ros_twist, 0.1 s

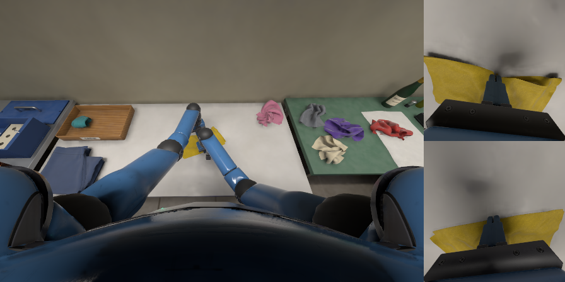R 494 43 14, 11 5 -99, -38 93 1, 2. L 606 88 15, -14 -6 -99, 38 -92 0, 2. Base. Head 0 60. Camera 96 0 826, 50 0 -87, 0 -100 0

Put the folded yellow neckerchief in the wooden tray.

right_twist: {linear: {x: -0.003, y: -0.002, z: 0.009}, angular: {x: 0.00, y: -0.03, z: 0.00}}
right_gripper: {position: 0.000}
left_twist: {linear: {x: 0.002, y: -0.003, z: 0.010}, angular: {x: 0.00, y: 0.00, z: 0.00}}
left_gripper: {position: 0.000}
cmd_vel: {linear: {x: 0.000, y: 0.000}, angular: {z: 0.00}}
head: {pan: 0.00, tilt: 0.00}
